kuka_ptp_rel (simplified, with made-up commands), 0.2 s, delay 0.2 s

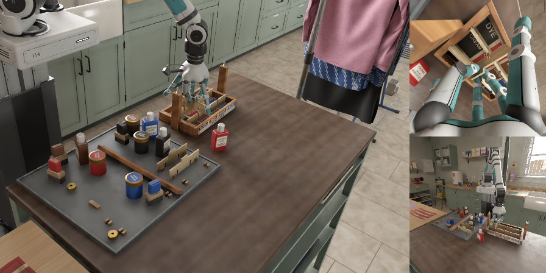R joints -34 43 99 1 37 -57, 512 316 974, 0 1 -100, 0 100 1, 2, tips 0 -9 146, 95 -31 143, 6 7 147, -6 7 147, -89 -29 145. Torso joints 822. Base. Camera 1215 -725 1683, -43 70 -57, 82 57 9

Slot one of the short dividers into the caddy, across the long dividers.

PTP_REL {A1 0.00, A2 1.35, A3 -0.38, A4 0.08, A5 -0.96, A6 -0.10}
GRIP(0.0)
